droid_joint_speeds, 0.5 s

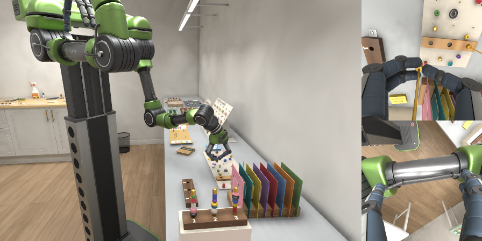R joints -2 78 129 -2 113 1, 267 -211 1560, 0 0 -100, 100 0 0, 126, tips 0 -75 146, 12 74 147, -12 74 147. L joints -6 10 98 -29 -79 -134, 574 225 984, 0 0 -100, 74 67 0, 0, tips 0 9 129, 12 -8 131, -12 -8 131. Torso joints 762. Base. Camera 983 -590 1437, -59 76 -27, 79 61 -1

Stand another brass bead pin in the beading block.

[0.00, 0.00, 0.00, 0.00, 0.00, 0.00, 0.00, 0.000, 0.000, 0.000, 0.000, 0.000, 0.000, 0.000, 0.000, 0.000, -0.49, -0.08, -0.12, -0.20, -0.09, 0.51, 1.00, 0.000, 0.000, 0.000, 0.000, 0.000, 0.000, 0.000, 0.000, 0.000, 0.000, 0.000, 0.000, 0.000]
